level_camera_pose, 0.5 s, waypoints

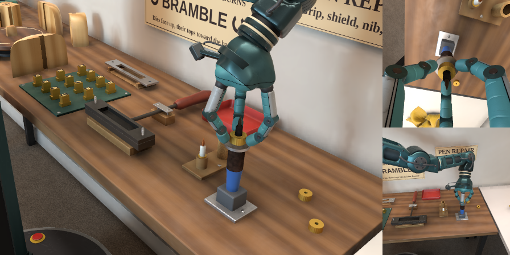R 94 352 635, 0 100 0, 91 0 42, 33, tips 0 -25 152, 22 13 152, -21 12 152. Base. Camera 507, 2 48 88, 100 -5 0
R524588409500600500591500542033t500500500i500500500m500500500 B500500500

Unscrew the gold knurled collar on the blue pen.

R524588409500600500591500542025t500504500i496498500m504498500
